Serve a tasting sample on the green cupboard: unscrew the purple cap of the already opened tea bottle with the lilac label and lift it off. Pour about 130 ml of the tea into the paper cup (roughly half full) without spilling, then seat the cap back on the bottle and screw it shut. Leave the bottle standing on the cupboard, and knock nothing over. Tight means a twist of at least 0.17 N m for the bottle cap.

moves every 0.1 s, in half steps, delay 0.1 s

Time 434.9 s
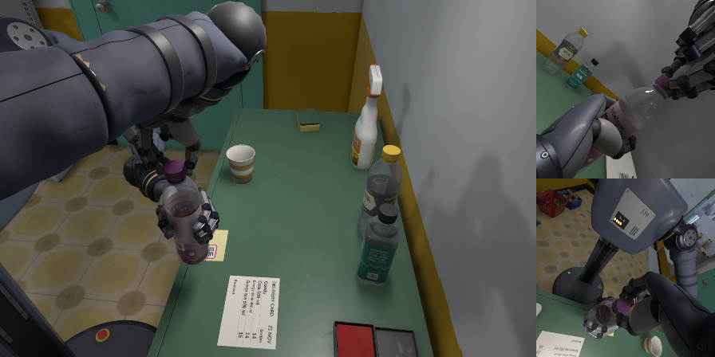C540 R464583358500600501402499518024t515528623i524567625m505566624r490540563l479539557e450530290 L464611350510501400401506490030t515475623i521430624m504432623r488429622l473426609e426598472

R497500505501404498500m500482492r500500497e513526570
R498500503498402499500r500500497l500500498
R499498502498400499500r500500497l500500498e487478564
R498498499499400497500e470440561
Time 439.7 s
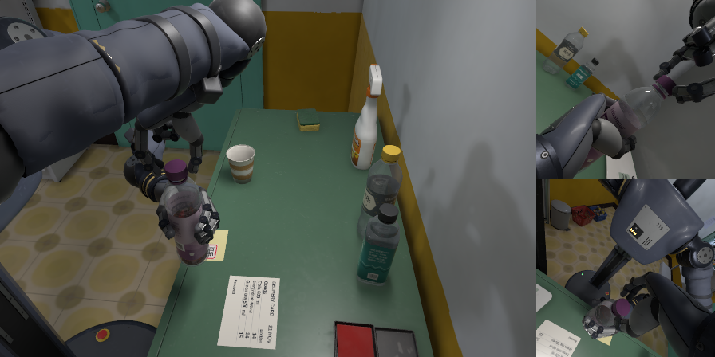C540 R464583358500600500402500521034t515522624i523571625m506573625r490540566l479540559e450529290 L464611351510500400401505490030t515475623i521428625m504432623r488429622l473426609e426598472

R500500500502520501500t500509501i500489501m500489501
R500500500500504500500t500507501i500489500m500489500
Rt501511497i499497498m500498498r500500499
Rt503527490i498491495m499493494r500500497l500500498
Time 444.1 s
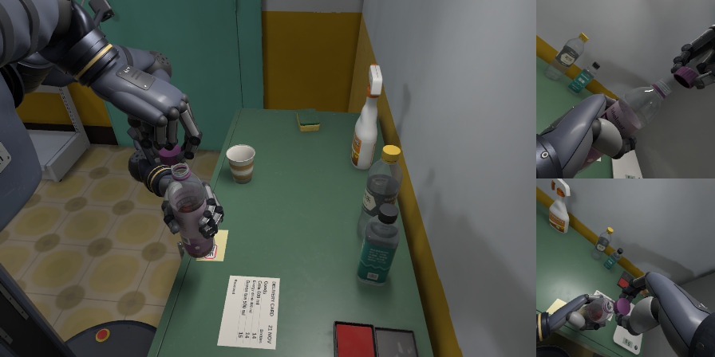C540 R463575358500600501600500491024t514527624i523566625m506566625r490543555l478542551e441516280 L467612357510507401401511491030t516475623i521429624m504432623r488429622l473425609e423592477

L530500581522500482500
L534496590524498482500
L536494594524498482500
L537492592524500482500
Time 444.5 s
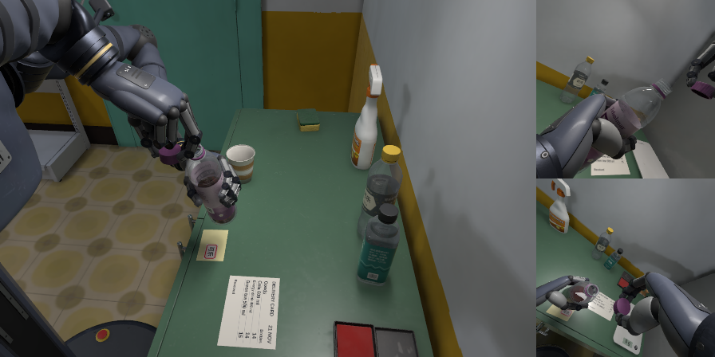C540 R463575358500600501600500491024t514527624i523566625m506566625r490543555l478542551e441516280 L474612377513522403404526493030t516475623i521429624m504432623r488429622l472426609e413578486

L537492592523500483500
L536490594523498483500
L536490594523498481500
L534492593523498481500
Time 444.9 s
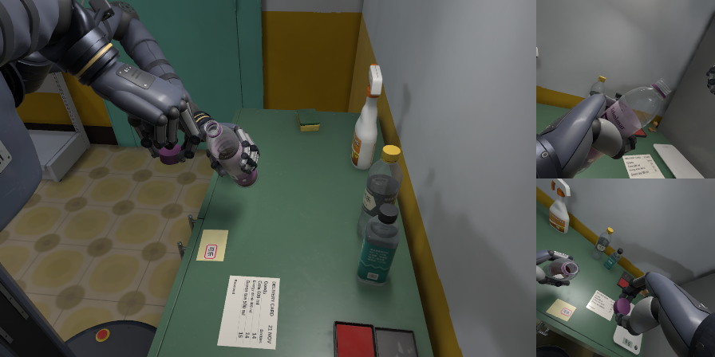C540 R463576358500600501600500491024t514527624i523566625m506566625r490543555l478542551e441516280 L483611398518536409408539498030t516475623i521429624m504432623r488429622l473426609e404567490

L534496593523500483500
L534498593523500483500
Rt504527490 L533504592523498483500
L531510591524498482500
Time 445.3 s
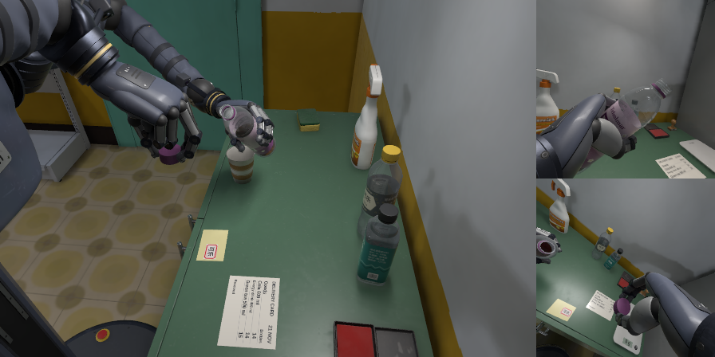C540 R463576358500600500600500491024t514527624i523566626m506566625r490543555l478542551e441516280 L491612419524549416414551505030t516475623i521429624m504432623r488429622l473426609e399562492

L529516590524500482500
L528524589523500483500
L524534587523498483500
L522542584524498482500t499483497l501504500
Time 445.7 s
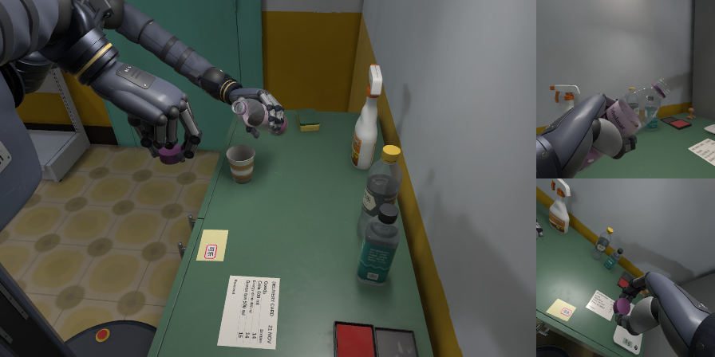C540 R463576358500600500600500491024t515527624i523566626m506566625r490543555l478542551e441516280 L497617437530557424420559513030t516475623i521429624m504432623r488429622l473426609e400562492

L517554576523498483500
L512562571521498484500
L508562560520500486500
L504558546519500488500e530524492
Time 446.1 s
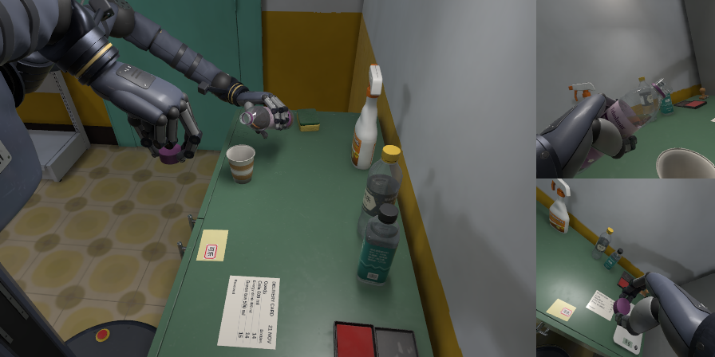C540 R463576358500600500600500491024t515527624i523566626m506566625r490543555l478542551e441516280 L501631455539565435429566523031t516476623i521429624m504432623r488429622l473426609e405569490

L501548531512498491500e523520492
L500532521508498493500
L497520510
hold
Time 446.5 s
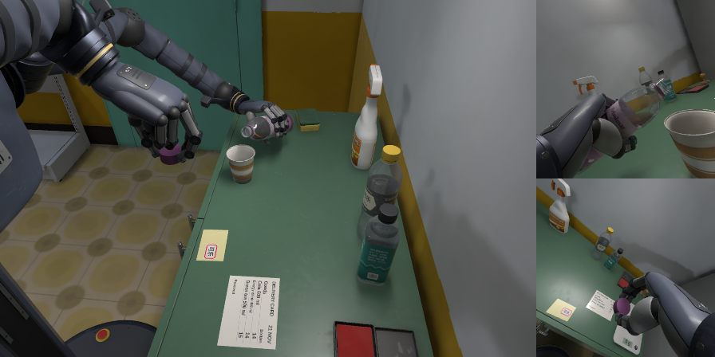C540 R464576358500600500600500491024t515527624i523566626m506566625r490543555l478542551e441516280 L501640460543567439432568527031t516476623i521429624m504432623r488429622l473426609e409573489

L498498499503500499500
hold
hold
hold
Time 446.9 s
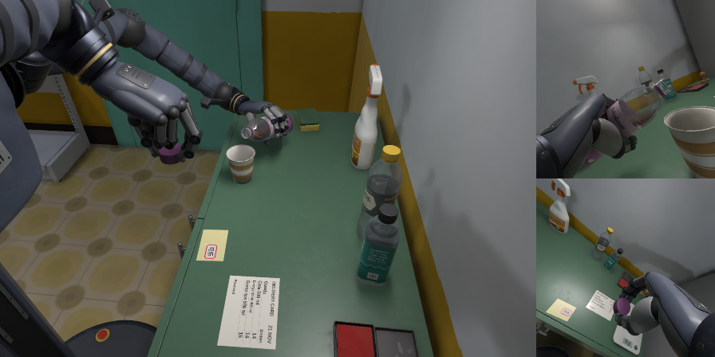C540 R463576358500600500600500491024t515527624i523566626m506566625r490543555l478542551e441516280 L501640460543567439432568528031t516476623i521429624m504432623r488429622l473426609e409573489

hold
hold
R499498497
hold
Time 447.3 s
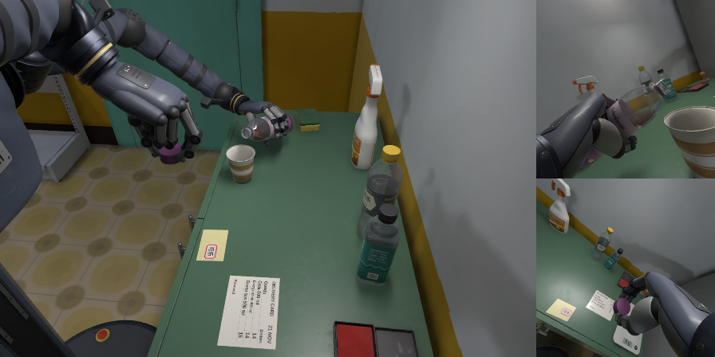C540 R463576358500600500600500491024t515527624i523566626m506566625r490543555l478542551e441516280 L501640460543567439432568527031t516476623i521429624m504432623r488429622l473426609e409573489

hold
R498500499
Lt498482496i500507500
L499496502504500498500
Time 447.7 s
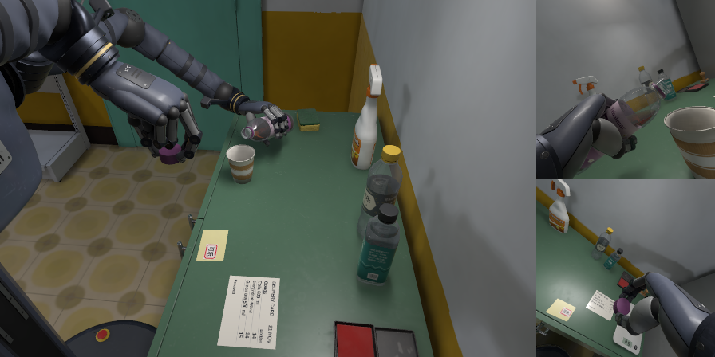C540 R463575358500600500600500491024t515527624i523566626m506566625r490543555l478542551e441516279 L501640460543567439432568527031t516476623i521429624m504432623r488429622l473426609e409573489

L499496506511500493500
L499496506516500488500
L500494504516500488500
L501492503515502490500
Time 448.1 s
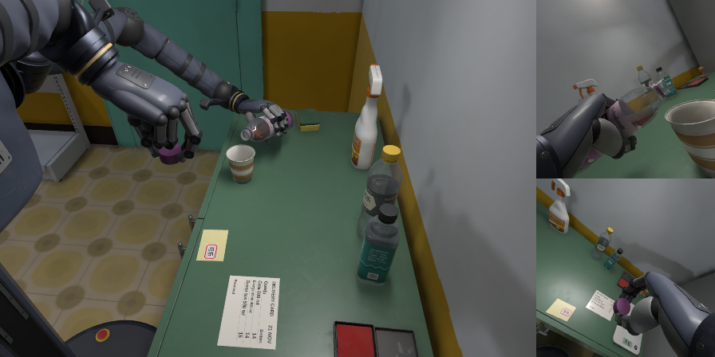C540 R463575358500600500600500491024t515527624i523566626m506566625r490543555l478542551e441516279 L501639462548569446437570534031t516476623i521428625m504432623r488429622l473426609e408572489

L501494503515502490500t502475493i500515497m500504500r500504500l500502500
L501494503514500492500
L500494500511500493500
L500494500508500493500
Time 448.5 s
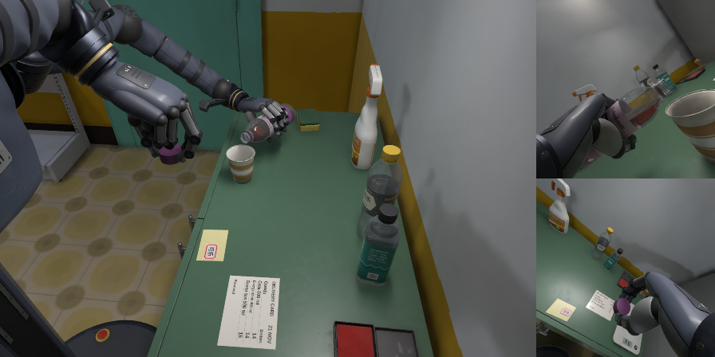C540 R463575358500600500600500491024t515527624i523566626m506566625r490543555l478542551e441516279 L502639463552571452442571541026t516474623i521430624m504436623r488433622l473425609e407571489

L498494499507500495500
L498494499507500495500t501476493m500501499r500501500
hold
L499496502504500498500
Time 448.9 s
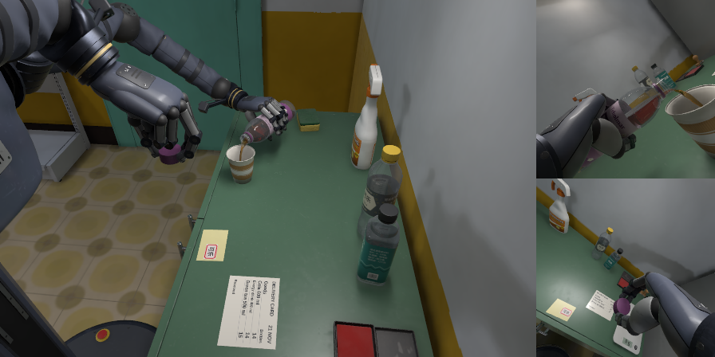C540 R463575358500600500600500491024t515527624i523566626m506566625r490543555l478542551e441516279 L502638463554571455445571544025t516473622i521430624m504437623r488434621l473425609e406570490

hold
L498496499
L498496499503500499500
hold
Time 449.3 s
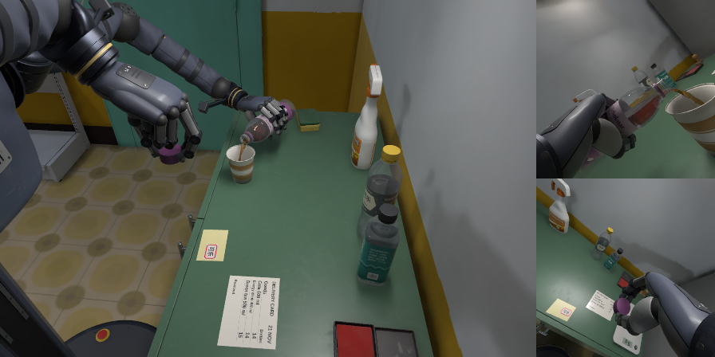C540 R463575358500600500600500491024t515527624i523566626m506566625r490543555l478542551e441516279 L502638463555571456445571545025t516473622i521430624m504437623r488434621l473425609e406570490

hold
hold
hold
L500496500503500499500
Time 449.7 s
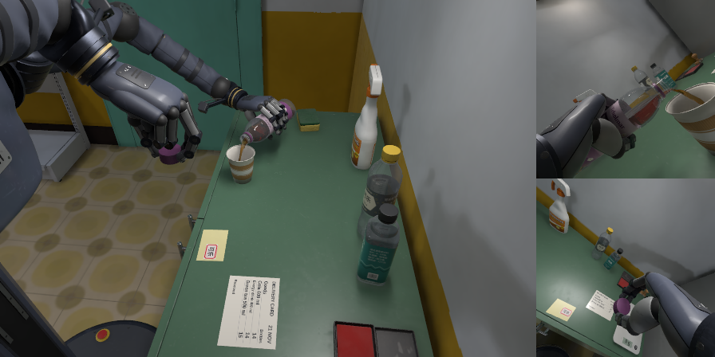C540 R463575358500600500600500491024t515527624i523566626m506566625r490543555l478542551e441516279 L502638463555571456445571545024t516473622i521430624m504437623r488434621l473425609e406570490

hold
hold
hold
L498498499501500498500
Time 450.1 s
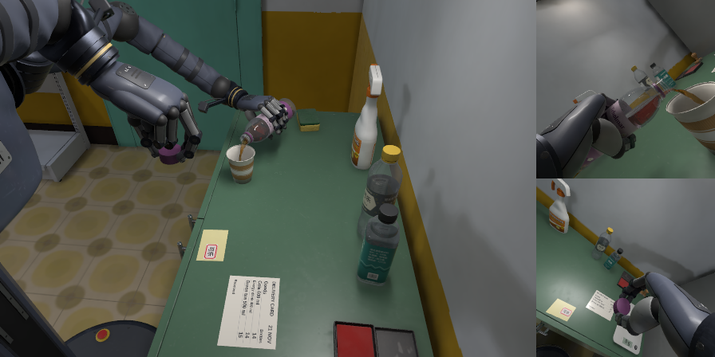C540 R463575358500600500600500491024t515527624i523566626m506566625r490543555l478542551e441516279 L502637463556571457446570546024t516473622i521430624m504437623r488434621l473425609e406570490

hold
L498496499
L498496499503500499500
hold
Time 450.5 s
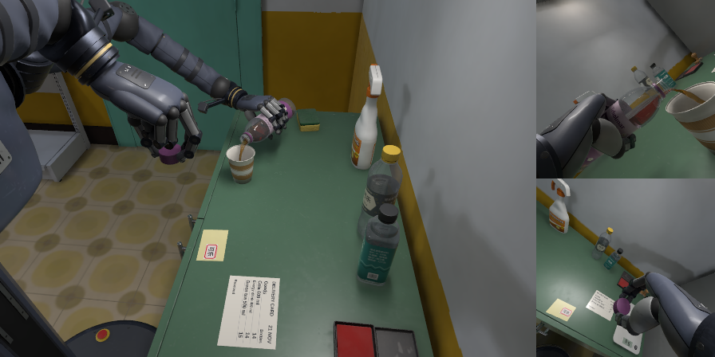C540 R463575358500600500600500491024t515527624i523566626m506566625r490543555l478542551e441516279 L502637463556571457446570546024t516473622i521430624m504437623r488434621l473425609e405569490

hold
hold
hold
hold
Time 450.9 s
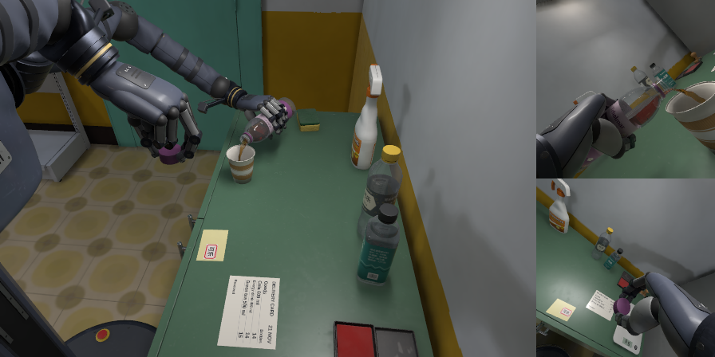C540 R463575358500600500600500491024t515527624i523566626m506566625r490543555l478542551e441516279 L502637463556571458446570547024t516473622i521430624m504437623r488434621l473425609e405569490

hold
hold
L500496500503500499500
L500496500504500498500
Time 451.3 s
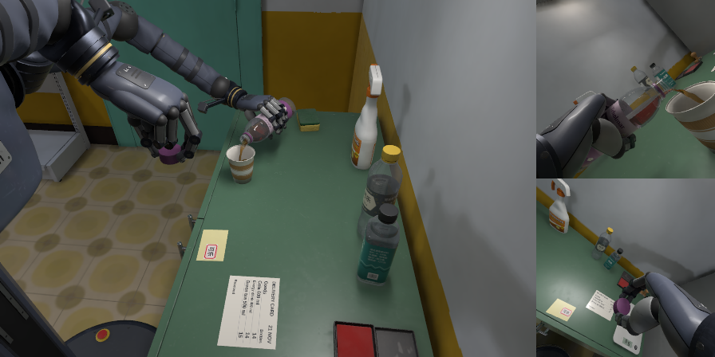C540 R463575358500600500600500491024t515527624i523566626m506566625r490543555l478542551e441516279 L502637463557571458447570547024t516473622i521430624m504437623r488434621l473425609e405569490

hold
hold
hold
hold
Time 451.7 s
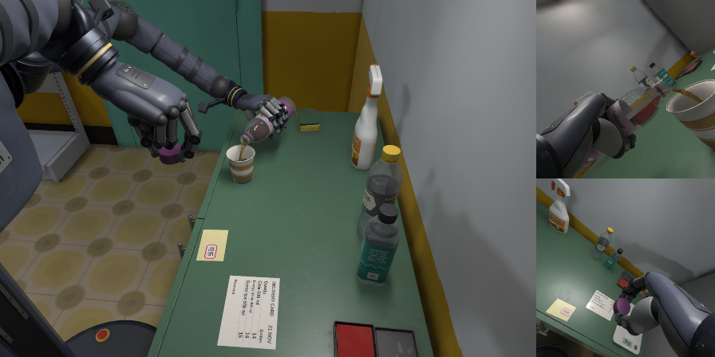C540 R463575358500600500600500491024t515527624i523566626m506566625r490543555l478542551e441516279 L502637463557571459447570548024t516473622i521430624m504437623r488434621l473425609e405569490

hold
hold
hold
Rt502527491i498484495m499487494 L498498499503500499500
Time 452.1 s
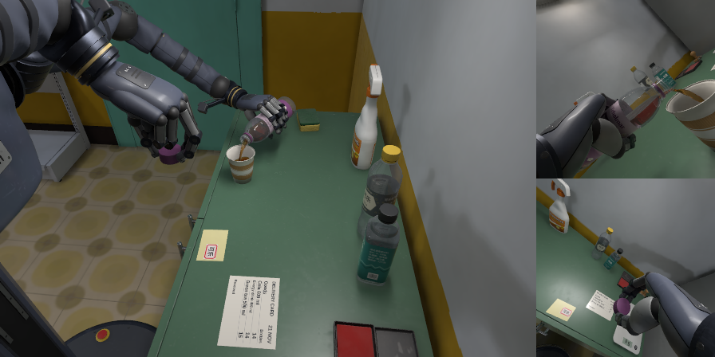C540 R463575358500600500600500491024t515527624i523566626m506566625r490543555l478542551e441516279 L502637463557571459447570548024t516473622i521430624m504437623r488434621l473425609e405569490

hold
hold
L500496500
L500496500501500498500
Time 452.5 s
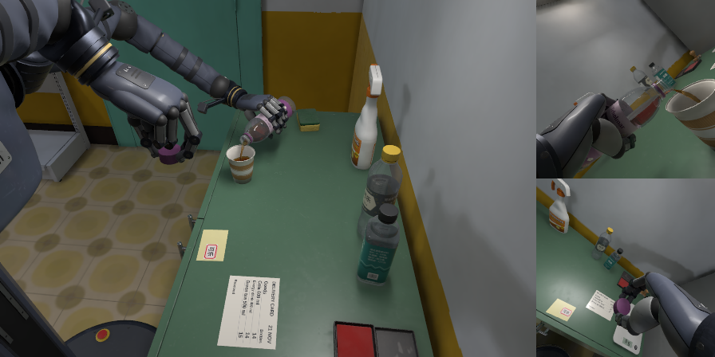C540 R463575358500600500600500491024t515527624i524565625m506565625r490543555l478542551e441516279 L502637463557571459447570548024t516473622i521430624m504437623r488434621l473425609e405569490

hold
L499500497500500500500
L499504497491500508500
L497510498479500516500
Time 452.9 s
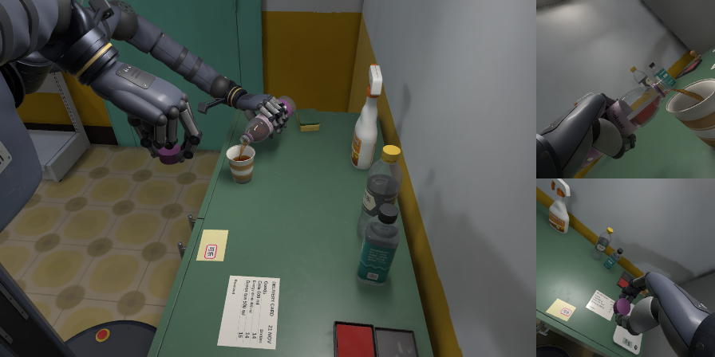C540 R463575358500600500600500491024t515527624i524565625m506565625r490543555l478542551e441516279 L502637463556571458446570546024t516472622i521430624m504437623r488434621l473425609e405569490

L497512498473500519500
L498512496472500521500
L497506494473500519500
L494496490476500518500
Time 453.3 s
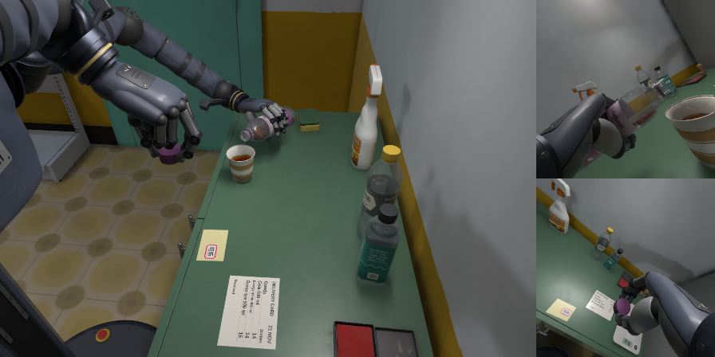C540 R463575358500600500600500491024t515527624i524565625m506565625r490543555l478542551e441516279 L501639462546568443436570532024t516472622i521430624m504437623r488434621l473425609e408573489

L495468472479500516500
L499440453483500513500
L498428439486500513500
L495428428483502513500
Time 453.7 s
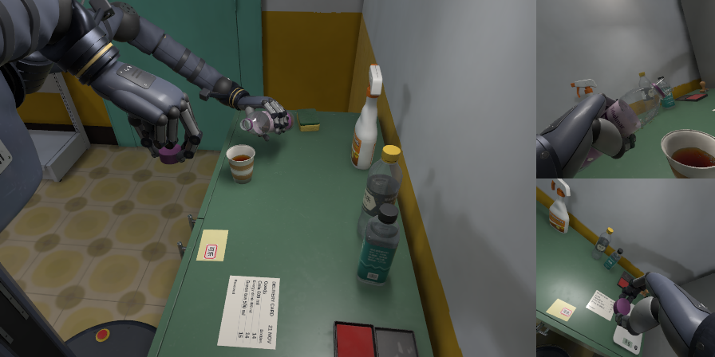C540 R463575358500600500600500491024t515527624i524565625m506565625r490543555l478542551e441516279 L500629452538564433428566522024t516472622i521430624m504437623r488434621l473425609e405568490

L492436422479502516500
L490446416479500516500
L484460410478500518500
L481472404476502518500
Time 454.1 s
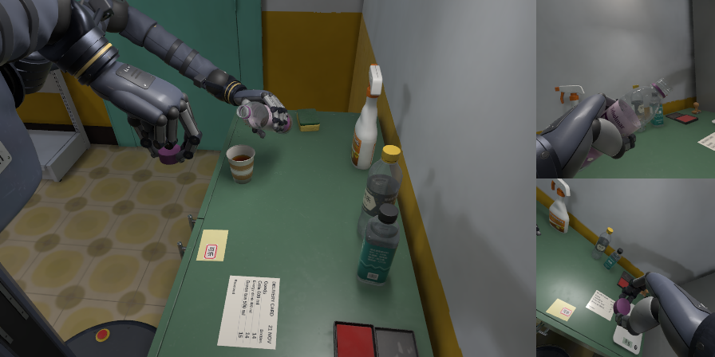C540 R463575358500600500600500491024t515527624i524565625m506565625r490543555l478542551e441516279 L498618436531558425421560513024t516472622i521430624m504437623r488434621l473425609e402564491

L479482403477502517500
L475492403477502517500
L470500403476502518500
L469504404476500518500
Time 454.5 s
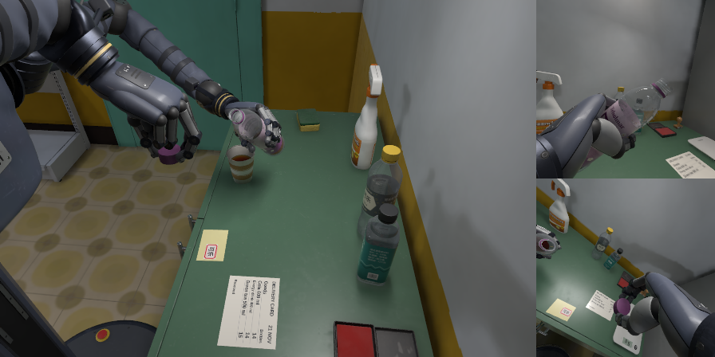C540 R463575358500600500600500491024t515527624i524565625m506565625r490543555l478542551e441516279 L492615411521545413412548503024t516472622i521430624m504437623r488434621l473425609e404567491

Rm500489495 L468508403478500518500
L465510404478502518500e533534487
L462510405477502517500e538538482
L461508407477500517500
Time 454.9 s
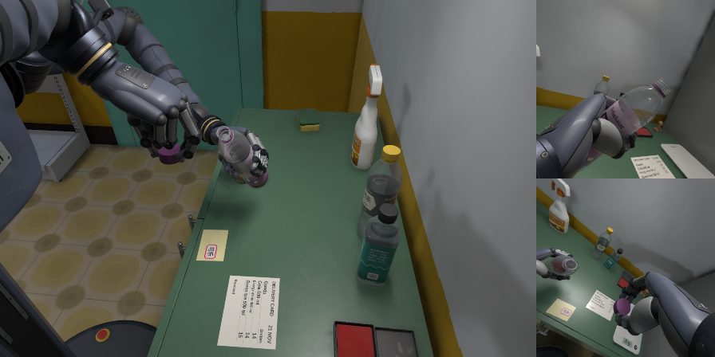C540 R463575358500600500600500491024t514527624i524565625m506565625r490543555l478542551e441516279 L484616390516531406407535496024t516472622i521430624m504437623r488434621l473425609e411574488

L458508407478500518500
L458504407478502518500
L456498408478502518500
L455492413479500516500
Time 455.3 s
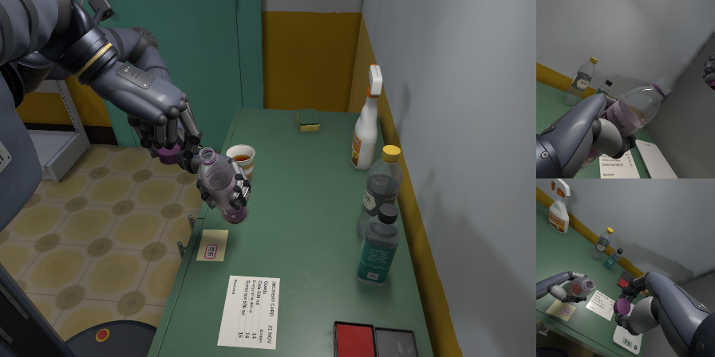C540 R463575358500600500600500491024t514527624i524565625m506565625r490543555l478542551e441516279 L474617369511516402403521492024t516472622i521430624m504437623r488434621l473425609e418587482

L460488424482500515500
L466486439486502513500
L475486456488502509500e521526475
L482488467492500507500e519518479
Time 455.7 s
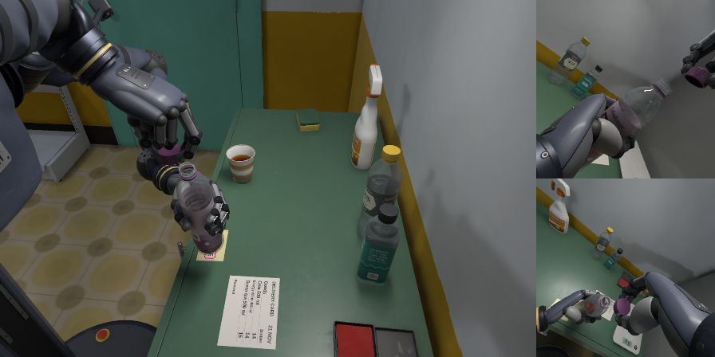C540 R463575358500600500600500491024t514527624i524565625m506565625r490543555l478542551e441516279 L467614355510505401401510491024t516472622i521430624m504437623r488434621l473425609e423596475

L485488473494500506500
L485490478495500504500
L492492486
L498496496
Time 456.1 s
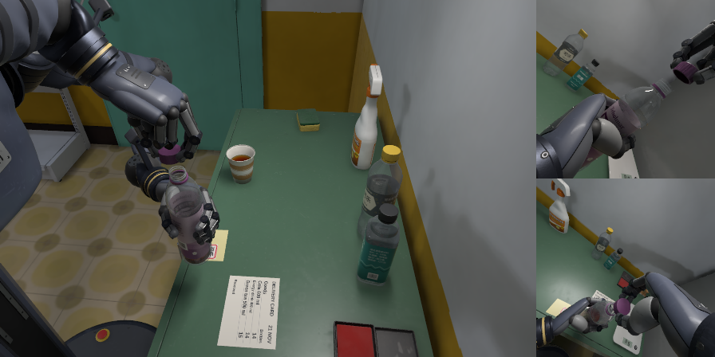C540 R463575358500600500600500491024t514527624i524565625m506565625r490543555l478542551e441516279 L464612351510502401401507490024t516472622i521430624m504437623r488434621l473425609e425599472

L500498500500502500500
hold
L500500500500500500500
hold
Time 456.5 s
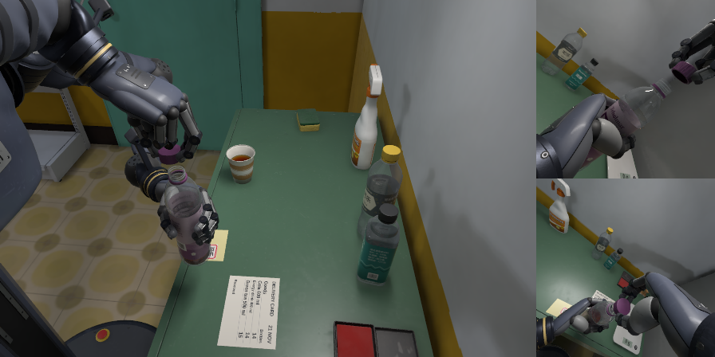C540 R463575358500600500600500491024t514527624i524565625m506565625r490543555l478542551e441516279 L464611351509501400401506491024t516472622i521430624m504437623r488434621l473425609e425599472

R501506498503500499500
R502514497505500498500
R502518497507500499500 Lt503477494i499514498
R504516498
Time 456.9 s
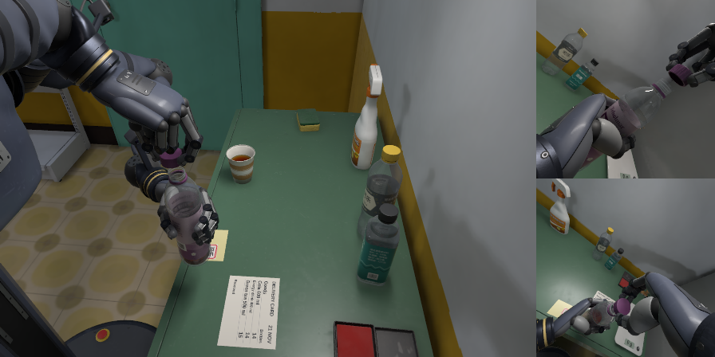C540 R464578358500600504600500491024t514527624i524565625m506565625r490543555l478542551e442518278 L464612351510501400401506491024t516472622i521430624m504437623r488434621l473425609e425599472

R501516498
R499518502502500501500 L499498502
R499516502
R500512500500504500500
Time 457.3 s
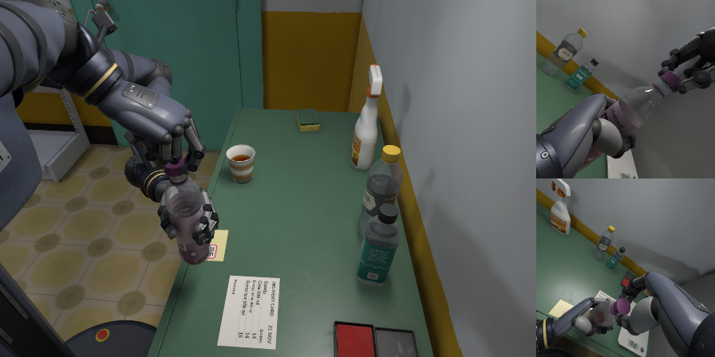C540 R464582358500600505600501491024t514527624i524565625m506565625r490543555l478542551e443520277 L464611351510501400401506491024t516472622i521429625m504437623r488434621l473425609e425599472

R500508500500528500500
R498504499499554502500
R497502501498564503500
R498500503500568504500t505528490i498484494m500489496
